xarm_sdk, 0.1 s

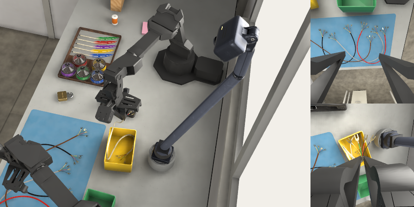R 156 -5 994, -20 5 -98, -97 9 21, 5. L 337 317 1026, -3 1 -100, 3 100 0, 66. Camera -93 767 2220, 11 -58 -81, -96 -29 8
right.set_servo_cartesian([156.4, -5.1, 994.2, 168.1, 2.0, -95.8])
right.set_gripper_position(61)
left.set_servo_cartesian([337.1, 316.6, 1026.1, 179.8, -1.8, 178.3])
left.set_gripper_position(850)

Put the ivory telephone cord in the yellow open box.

right.set_servo_cartesian([156.9, 3.9, 951.5, 167.8, 3.1, -91.7])
right.set_gripper_position(0)
left.set_servo_cartesian([337.2, 316.8, 1026.3, 179.7, -1.8, 178.3])
